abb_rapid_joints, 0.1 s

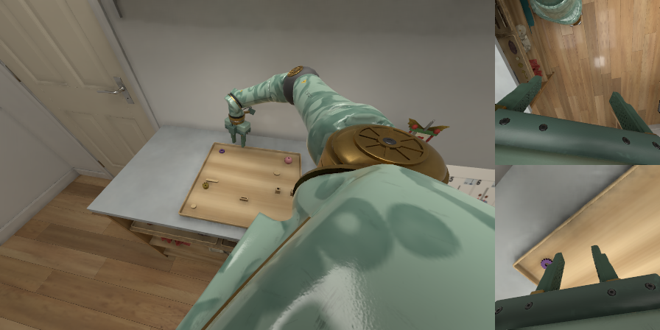R joints 91 59 -119 59 -95 73 66, 483 -543 78, -1 0 -100, -100 0 1, 44. L joints 136 61 -109 125 154 -115 99, 350 263 376, 0 0 -100, 0 100 0, 110. Torso joints 383. Base. Head -55 48. Camera 96 -65 598, 38 -55 -74, -82 -57 0
T_ROB_R: MoveAbsJ [90.9,59.4,-118.7,59.1,-94.7,73.5,66.0], vmax, fine, tool0;
T_ROB_R: g_MoveTo 44.5;
T_ROB_L: MoveAbsJ [136.3,61.3,-109.0,124.7,154.2,-115.3,99.4], vmax, fine, tool0;
T_ROB_L: g_MoveTo 110.0;
Set_torso [383.4];
Set_base [0.0,0.0,0.0];
Set_head [-54.9,48.0];

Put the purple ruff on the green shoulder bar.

T_ROB_R: MoveAbsJ [91.0,59.5,-118.7,59.2,-94.7,73.5,66.0], vmax, fine, tool0;
T_ROB_L: MoveAbsJ [136.4,61.3,-108.9,124.8,154.2,-115.3,99.5], vmax, fine, tool0;
Set_base [22.3,10.6,-0.1];
